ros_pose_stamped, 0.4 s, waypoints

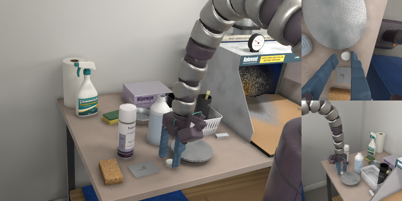R 516 94 25, 0 0 -100, -96 -28 0, 52. Camera -292 635 710, 81 -42 -41, -42 -90 9
pose: {position: {x: 0.5156, y: 0.0943, z: 0.0253}, orientation: {x: -0.799, y: 0.601, z: 0.001, w: 0.002}}
gripper: {position: 0.0525}

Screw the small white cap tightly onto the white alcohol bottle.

pose: {position: {x: 0.5186, y: 0.0949, z: 0.0124}, orientation: {x: -0.797, y: 0.604, z: -0.002, w: 0.006}}
